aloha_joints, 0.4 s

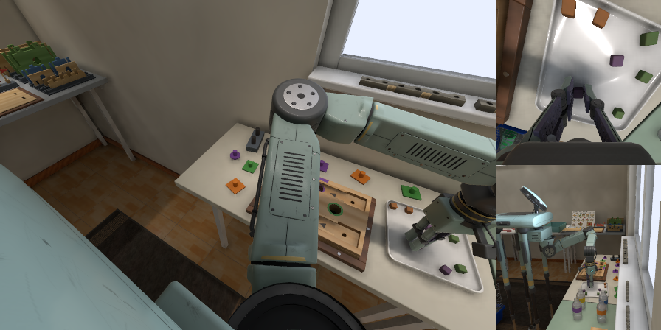R joints -30 108 90 114 74 83 70, 620 -210 31, 0 0 -100, 45 -89 0, 15. Torso joints 584. Base. Camera 224 43 514, 58 37 -73, 54 -84 0
[-0.523, 1.880, 1.573, 1.987, 1.289, 1.448, 1.225, 0.13, 0.584, 0.000, 0.000, 0.000]

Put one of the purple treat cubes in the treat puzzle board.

[-0.583, 1.887, 1.427, 1.978, 1.227, 1.574, 1.252, 0.11, 0.584, 0.000, 0.000, 0.000]
